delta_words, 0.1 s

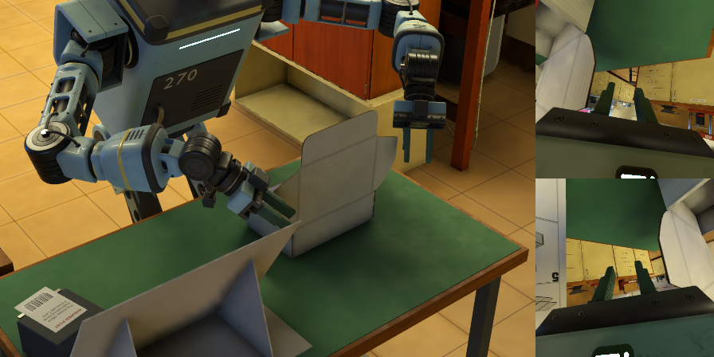R 33 977 1396, 78 62 -8, 11 -1 99, 35. L 318 978 1627, -9 62 -78, 99 -1 -12, 35. Base. Camera 1145, 0 54 84, 100 0 0

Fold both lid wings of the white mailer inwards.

R left 4 away 6 cw 2 L left 5 away 6 ccw 2 B500500500
